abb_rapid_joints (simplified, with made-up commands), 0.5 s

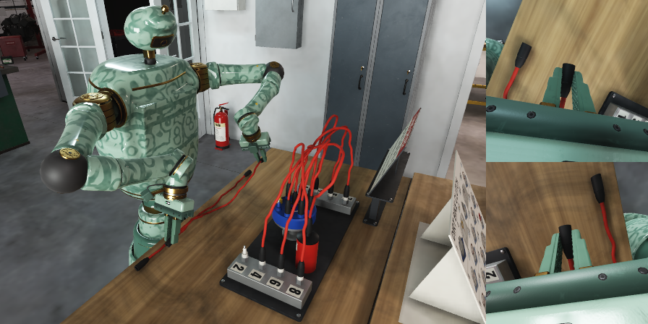R joints 95 55 -114 134 102 -111 36, 335 -286 87, 4 -33 -94, -99 10 -8, 16. L joints 100 46 -119 134 103 -113 55, 344 260 95, 11 38 -92, 95 23 21, 16. Torso joints 338. Base. Camera 897 -833 709, -45 77 -46, 87 50 -2
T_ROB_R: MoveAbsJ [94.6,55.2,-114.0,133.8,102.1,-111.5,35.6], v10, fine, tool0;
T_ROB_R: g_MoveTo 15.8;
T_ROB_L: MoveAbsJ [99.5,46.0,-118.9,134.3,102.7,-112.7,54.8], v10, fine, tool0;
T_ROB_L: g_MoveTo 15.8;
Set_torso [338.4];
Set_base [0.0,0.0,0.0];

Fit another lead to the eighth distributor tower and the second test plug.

T_ROB_R: MoveAbsJ [93.2,71.3,-104.0,132.1,97.2,-93.0,15.8], v150, fine, tool0;
T_ROB_R: g_MoveTo 0.2;
T_ROB_L: MoveAbsJ [100.9,45.2,-111.4,134.7,97.2,-105.0,67.6], v150, fine, tool0;
T_ROB_L: g_MoveTo 0.0;
Set_base [-0.1,0.0,0.0];
